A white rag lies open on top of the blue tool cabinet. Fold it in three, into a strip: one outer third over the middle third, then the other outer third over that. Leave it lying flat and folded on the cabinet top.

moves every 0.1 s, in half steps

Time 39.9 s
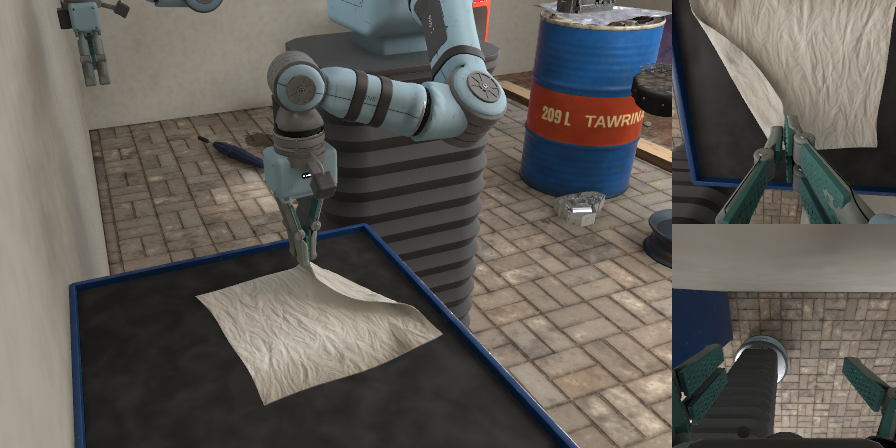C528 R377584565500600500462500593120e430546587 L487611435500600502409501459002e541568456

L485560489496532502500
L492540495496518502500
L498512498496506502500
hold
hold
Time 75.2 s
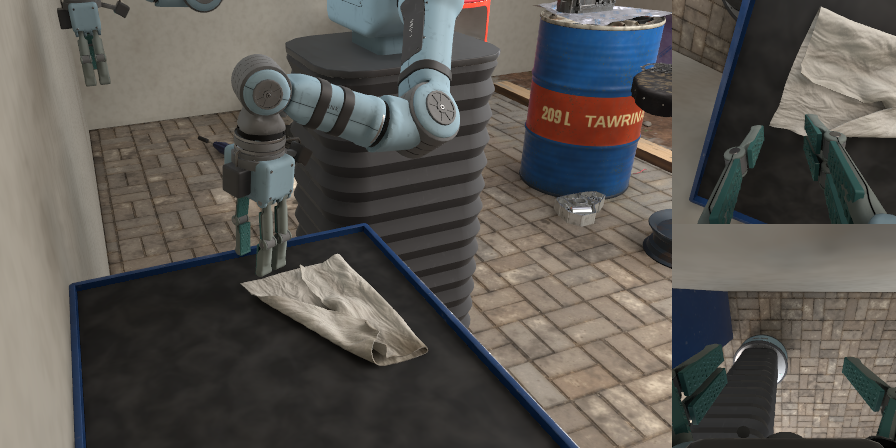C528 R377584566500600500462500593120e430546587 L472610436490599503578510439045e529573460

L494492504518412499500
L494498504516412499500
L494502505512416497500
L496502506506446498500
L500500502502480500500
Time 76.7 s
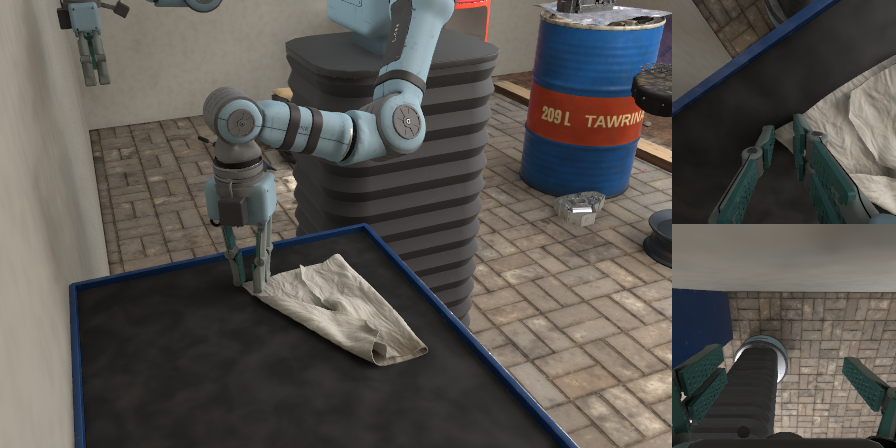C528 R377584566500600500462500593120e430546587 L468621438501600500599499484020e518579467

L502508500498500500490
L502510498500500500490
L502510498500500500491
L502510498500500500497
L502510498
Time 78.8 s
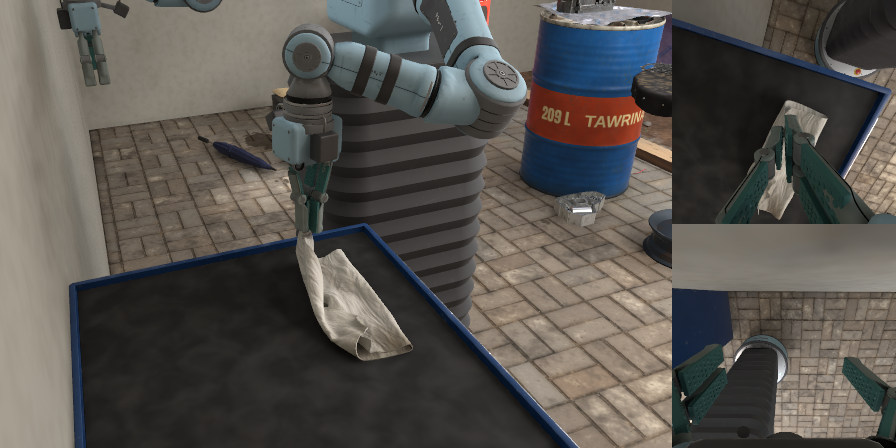C528 R377584566500600500462500593120e430545587 L490605448496600497573506568002e550563454

L535544519509452493500
L525554514504458494500
L515556507502468498500
L508536505500480500500
L502510502
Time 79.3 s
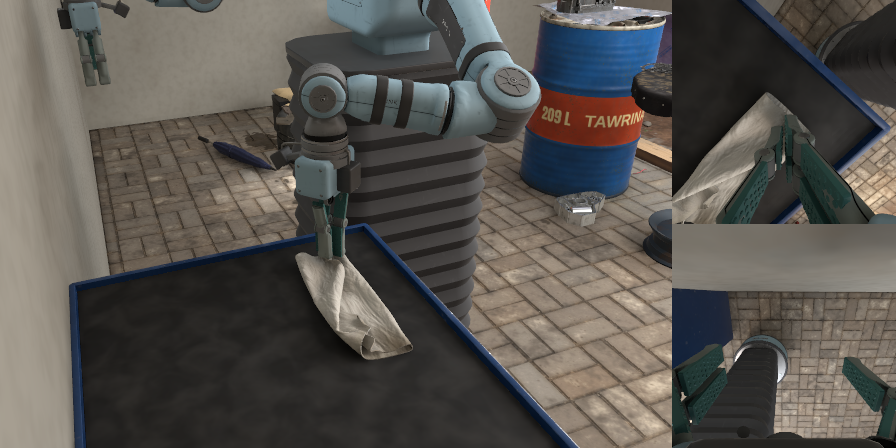C528 R377584566500600500462500593120e430546587 L496618451500600500546500589001e555567458

hold
hold
L500498500500500500513
hold
hold
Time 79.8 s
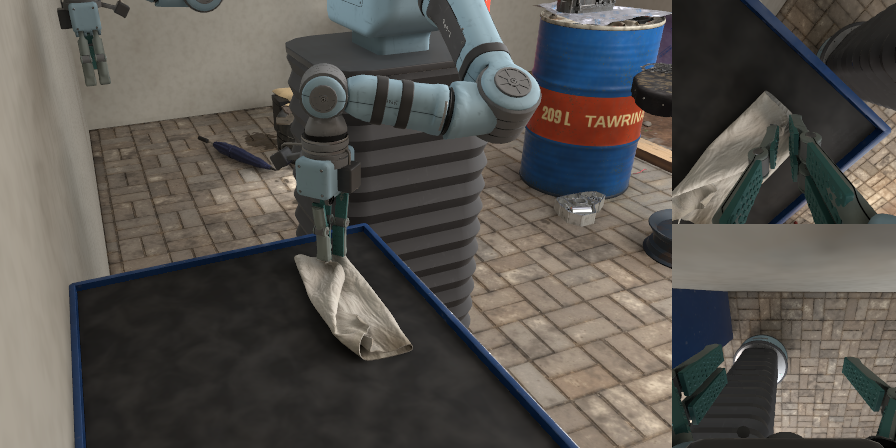C528 R377584566500600500462500593120e430546587 L496618451500600500546500589015e555567458

hold
L504502506
L511506519
L514504527
L516498531
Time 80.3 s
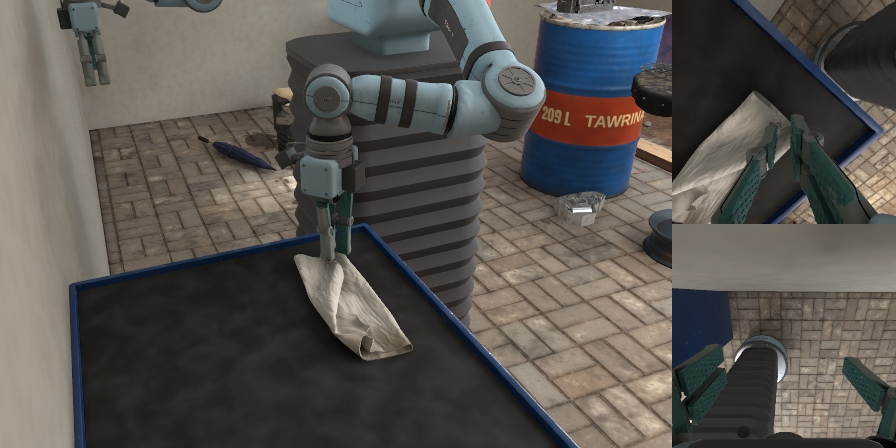C528 R377584566500600500462500593120e430546587 L497619454500600499546501589015e557566458

L515480515502504498509
L511456485502510494500
L512448453501520490513
L518458423501530490500
L522472403503536490509
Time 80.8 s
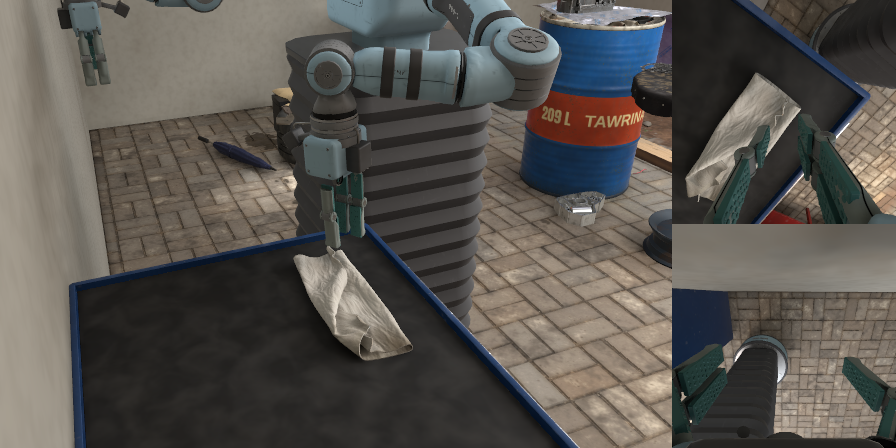C528 R377584566500600500462500593120e430546587 L501610450504600500555498583032e558551451

L524486398501538490500
L527496394500540494506
L528504398502540502500
L526510406501540508500
L523512416499538514500
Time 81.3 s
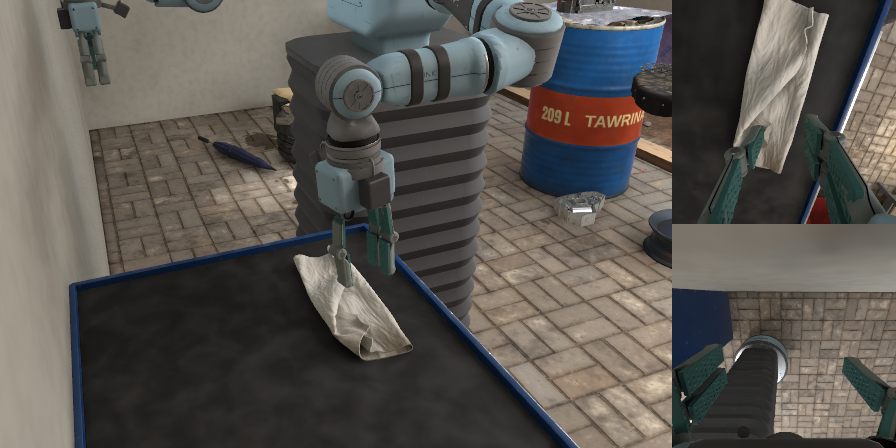C528 R377584566500600500462500593120e430546587 L508608422507600501581493558045e557545448

L517510435497530514500
L509506467
L503502492
hold
hold
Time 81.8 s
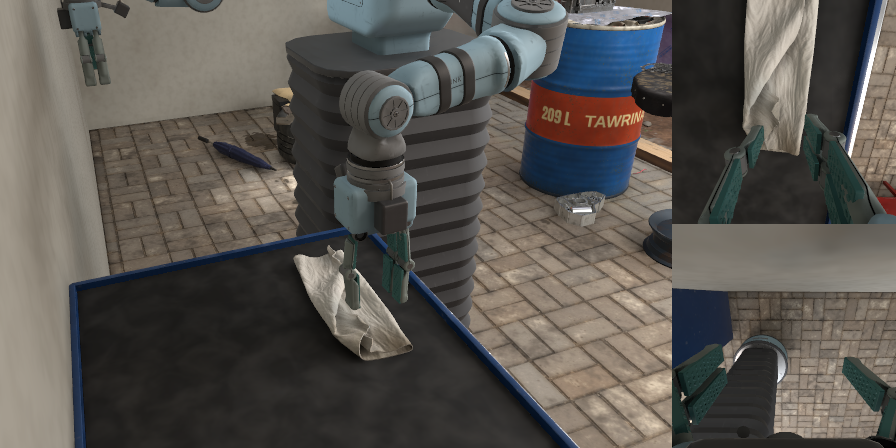C528 R377584566500600500462500593120e430546587 L511610412500600500590500544045e558543448

L483518507498500500479
L471536512500498500500
L477538508
L490532503
L498522502
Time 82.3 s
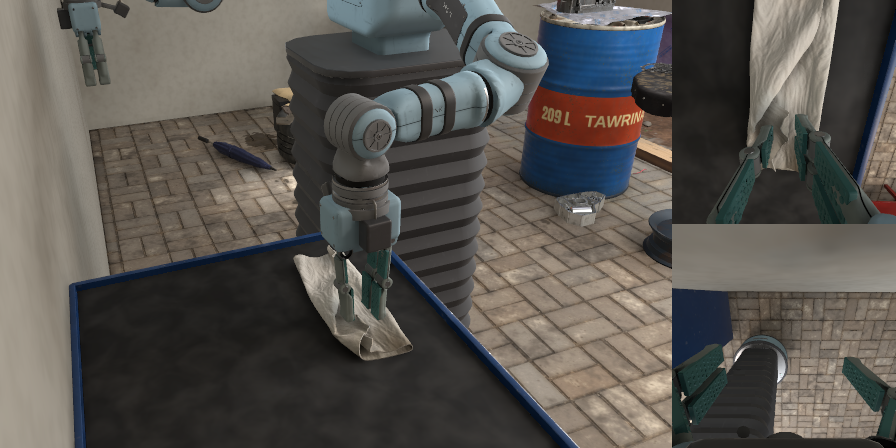C528 R377584565500600500462500593120e430546587 L507617413500600500590499544024e553555451

L502512502498500500488
L504506502
L506504504500500502484
L508504505
L508504505500500500500
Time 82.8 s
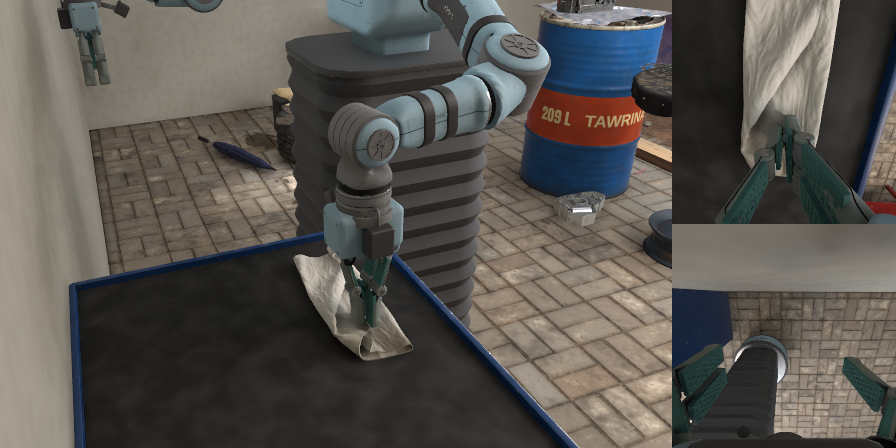C528 R377584566500600500462500593120e430546587 L508620414500600500590500544002e555555451

L506502502
hold
hold
hold
L502484496500508500500
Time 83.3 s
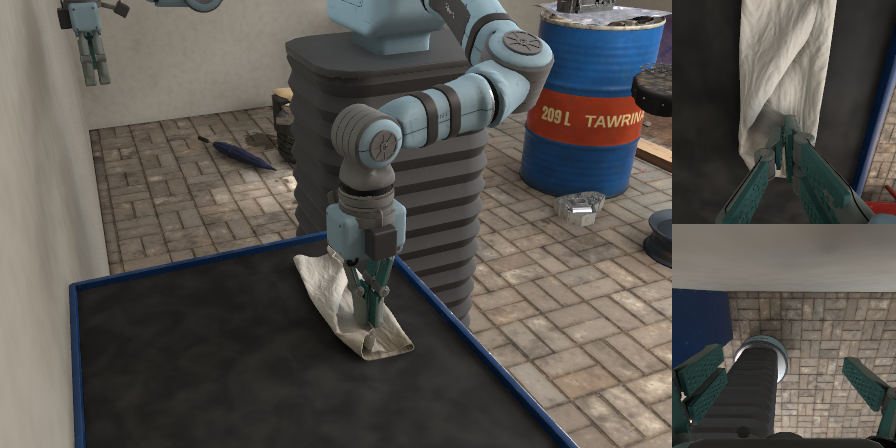C528 R377584566500600500462500593120e430546587 L508620414500600500590500544002e556554451

L503468490500520500500
L506464476500542500500
L509468463500564500500
L510472457496572502500
L512478457494570502500
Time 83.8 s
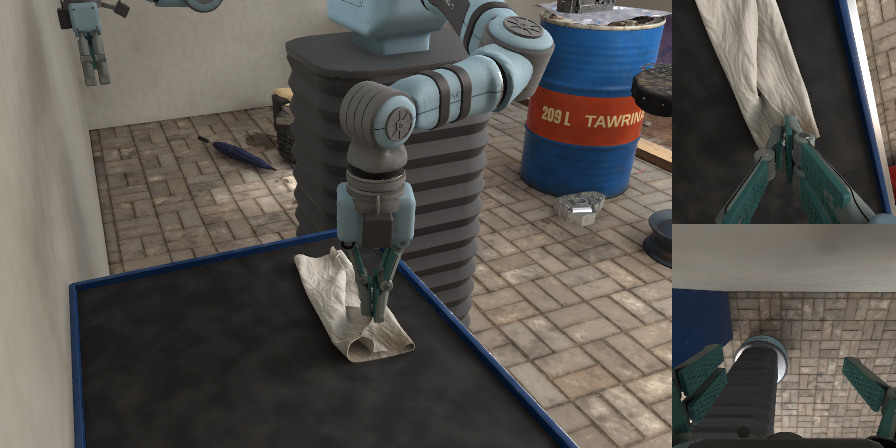C528 R377584566500600500462500593120e430546587 L510611406498600499600502495001e554550449

L518496473498556500500
L523516494500538496500
L524528504500524494500
L520530506500516496500
L514528503
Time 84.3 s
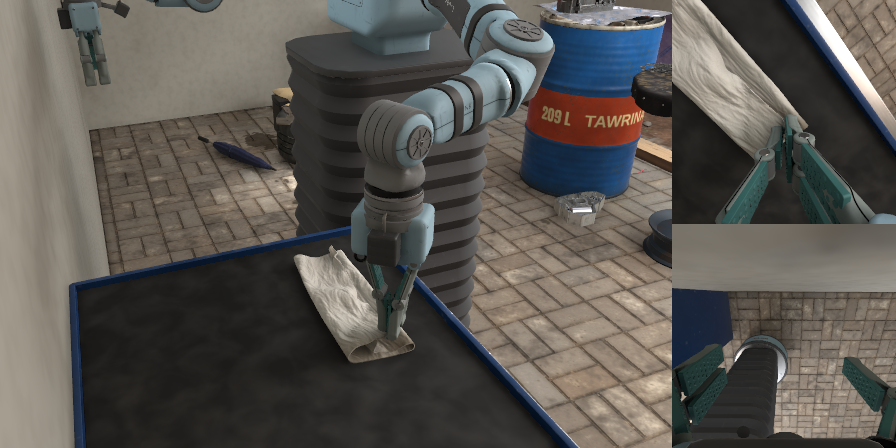C528 R377584566500600500462500593120e430546587 L516616404500600500594500467001e555551449

L508522503
L504512500
hold
hold
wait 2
L500500502500500500513
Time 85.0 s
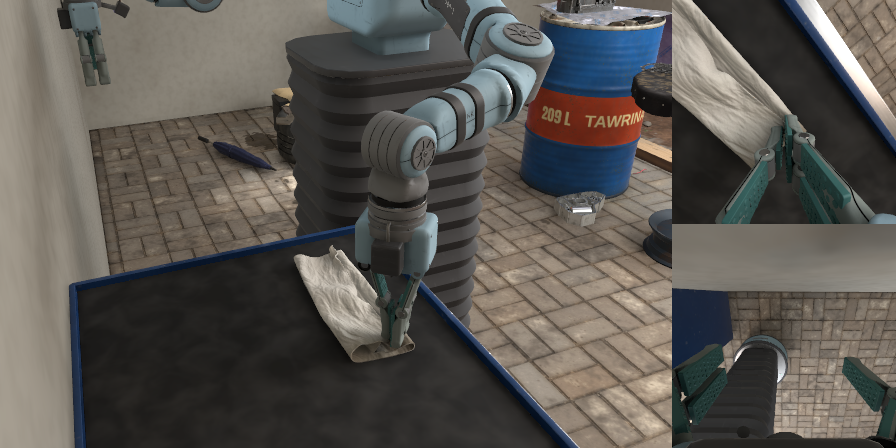C528 R377584566500600500462500593120e430546587 L517619404500600500595499467001e555552450

hold
hold
hold
L502500500
L512500497504500500500
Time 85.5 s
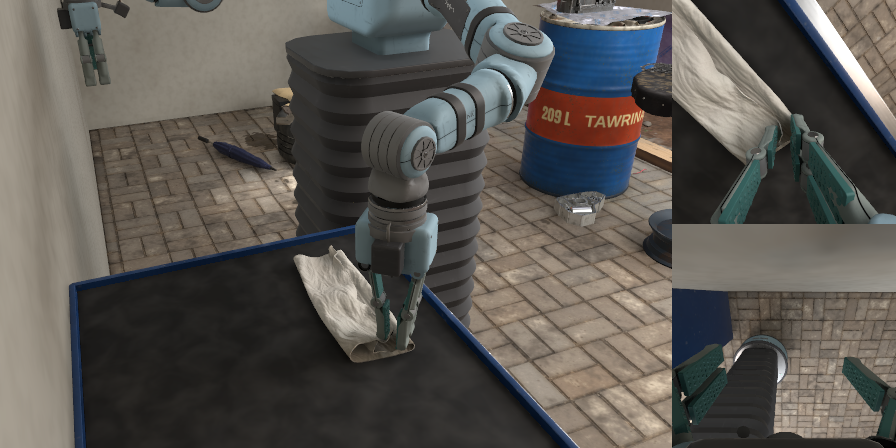C528 R377584566500600500462500593120e430546587 L517619404500600500595500467015e555552450

L524502496508500499500
L533500495508500497500
L533492495506500495527
L520466496507500493500
L510440497507500493540
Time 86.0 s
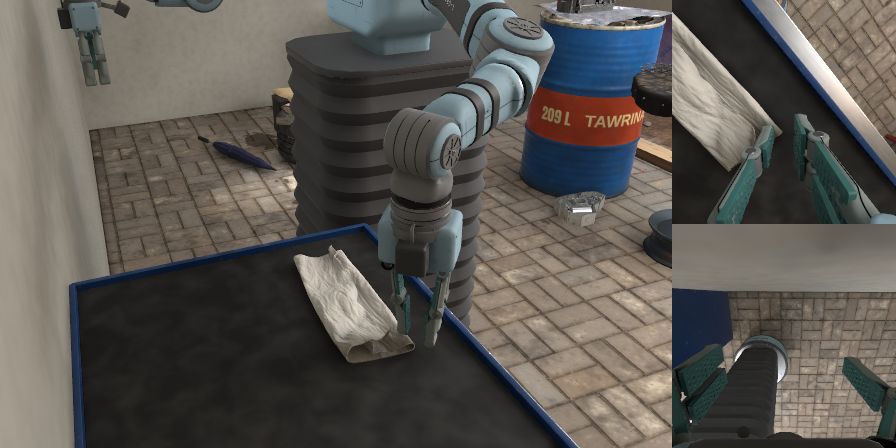C528 R377584565500600500462500593120e430546587 L524614403504600508595499467030e554550449

L510424495507500493540
L519422491507500493540
L531428484504500496531
L542442479
L550462474
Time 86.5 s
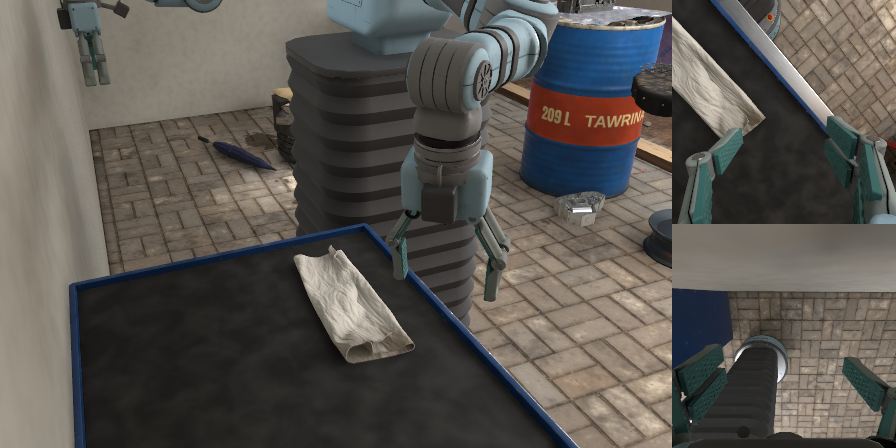C528 R377584566500600500462500593120e430546587 L530597399507599511594497467090e554540446

L552480472
L534492483500500498500
hold
hold
L498500500
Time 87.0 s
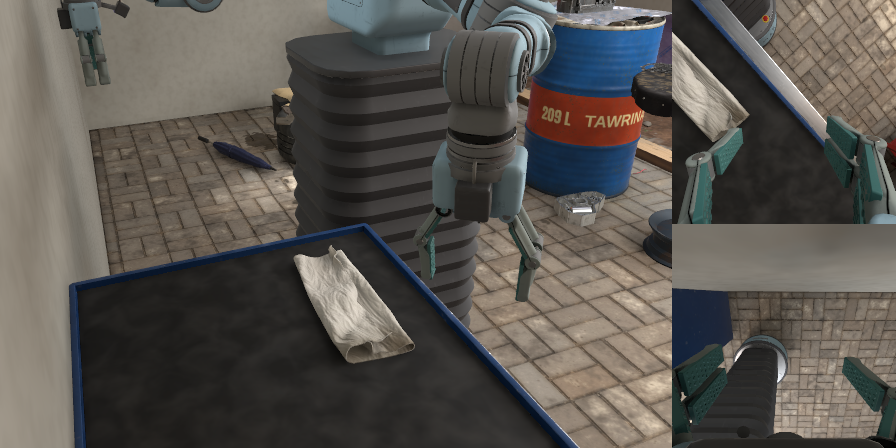C528 R377584566500600500462500593120e430546587 L537594395507599512594497467090e552539446

hold
hold
hold
hold
hold
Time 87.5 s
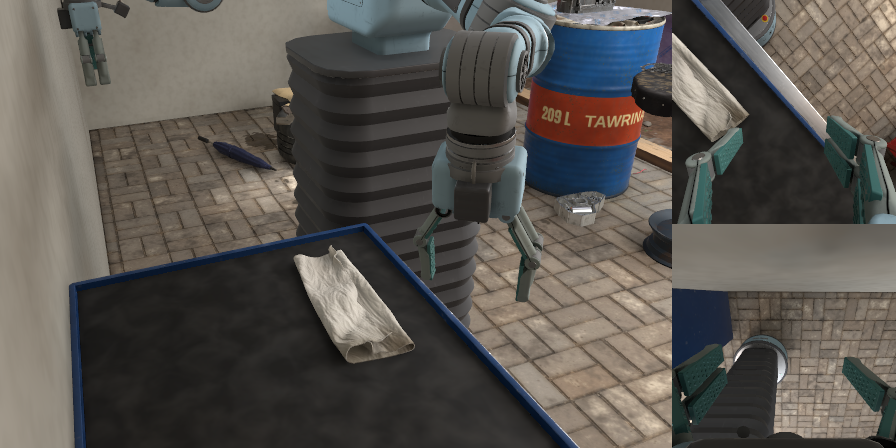C528 R377584566500600500462500593120e430546587 L537595395508599511594497467090e552540446

hold
hold
hold
hold
hold
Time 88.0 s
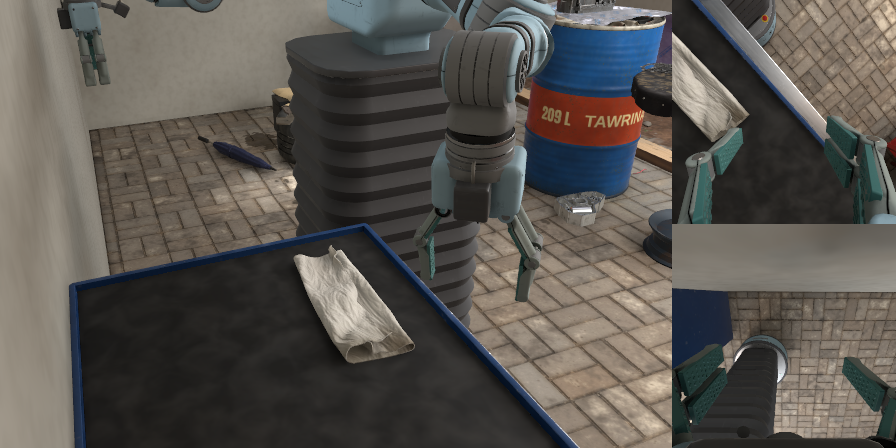C528 R377584566500600500462500593120e430546587 L537594395508599511594497467090e552540446

done
